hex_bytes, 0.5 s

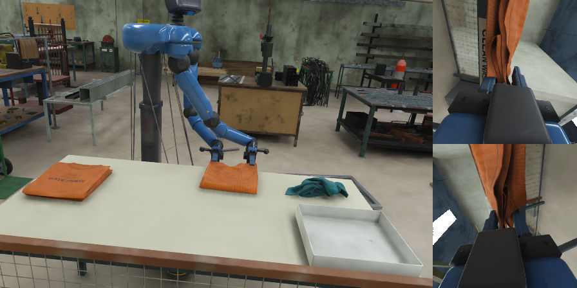R 242 722 1627, -7 29 -95, 1 96 29, 36. L 34 722 1644, -8 10 -99, -1 -99 -10, 36. Base. Camera 736, 2 35 94, 100 -6 0

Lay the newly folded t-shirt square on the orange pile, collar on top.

7FE8217FD800800800C4F8037DF7F9800800800D68800800800
